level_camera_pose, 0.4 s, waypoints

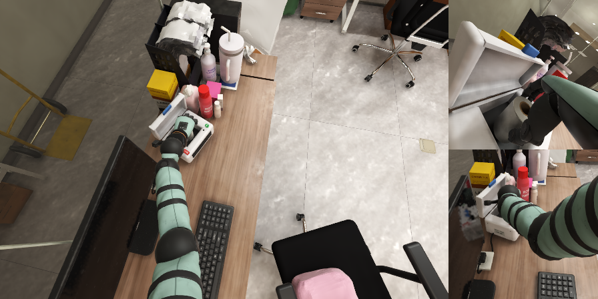R -174 809 410, 2 97 24, 10 -24 97, 60, tips 16 8 125, 24 83 126, 5 83 126, -13 76 122, -34 77 109. Camera 909, 0 93 36, 100 0 0
R457702353502597524510476597060t500500500i500500500m500500500r500500500l500500500

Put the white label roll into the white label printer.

R458691352502597526509474596079t500492500i501511500m500510500r499518500l497513499
